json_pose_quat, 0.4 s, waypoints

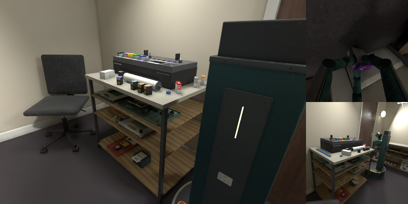R 475 196 53, 44 41 -80, 39 71 58, 23, tips 0 -18 152, 18 10 153, -18 11 152. Base. Camera -631 -101 1107, 67 64 -38, 70 -72 2
{"arm": {"position": [0.475, 0.196, 0.053], "rotation": [0.163, 0.265, 0.911, 0.271], "gripper": 0.023, "thumb": [0.000, -0.018, 0.152], "index": [0.018, 0.010, 0.153], "middle": [-0.018, 0.011, 0.152]}, "base": [0.000, 0.000, 0.000]}

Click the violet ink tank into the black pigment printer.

{"arm": {"position": [0.471, 0.197, 0.089], "rotation": [0.164, 0.265, 0.911, 0.271], "gripper": 0.006, "thumb": [0.000, -0.008, 0.148], "index": [0.001, 0.001, 0.144], "middle": [-0.005, 0.003, 0.145]}, "base": [0.000, 0.000, 0.001]}
